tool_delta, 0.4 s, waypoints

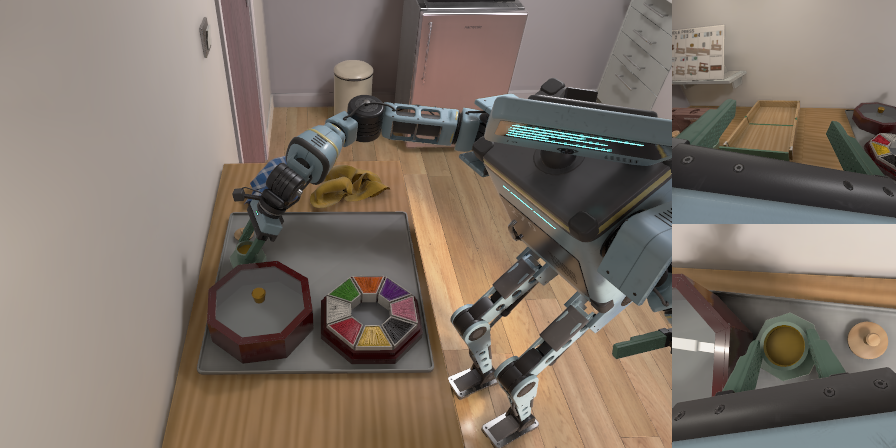R -220 897 901, -50 84 -19, -35 0 94, 53. L 412 582 347, -97 7 -21, -18 30 94, 110. Base. Camera 970, 0 67 74, 100 0 0

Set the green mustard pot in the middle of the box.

R522486444501500498494 L500500500 B500500500
